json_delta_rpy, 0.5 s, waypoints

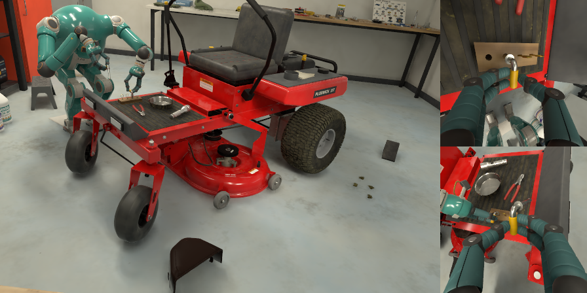R 618 -134 664, 65 23 -72, 16 -97 -17, 8, tips 0 -13 144, 12 12 146, -12 12 146. L 672 -8 522, 3 -44 -90, -18 -88 43, 11, tips 0 15 146, 12 -14 147, -12 -14 147. Base. Camera 2377 -1113 1189, -58 68 -45, 73 68 10

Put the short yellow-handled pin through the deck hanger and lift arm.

{"right": {"position": {"x": 0.4, "y": 0.7, "z": 0.1}, "rotation": {"roll": -0.1, "pitch": 0.0, "yaw": -0.1}, "grip": 0.00, "thumb": {"thumb_x": 0.0, "thumb_y": 22.9, "thumb_z": -12.6}, "index": {"index_x": 0.0, "index_y": -19.8, "index_z": -9.0}, "middle": {"middle_x": 0.0, "middle_y": -18.6, "middle_z": -8.7}}, "left": {"position": {"x": 0.8, "y": -0.1, "z": 3.4}, "rotation": {"roll": 0.1, "pitch": 1.5, "yaw": 0.0}, "grip": 0.00, "thumb": {"thumb_x": 0.0, "thumb_y": -25.4, "thumb_z": -14.0}, "index": {"index_x": 0.0, "index_y": 20.6, "index_z": -9.8}, "middle": {"middle_x": 0.0, "middle_y": 20.5, "middle_z": -9.8}}, "base": {"forward": -0.3, "left": 0.4, "turn_left": 0.0}}
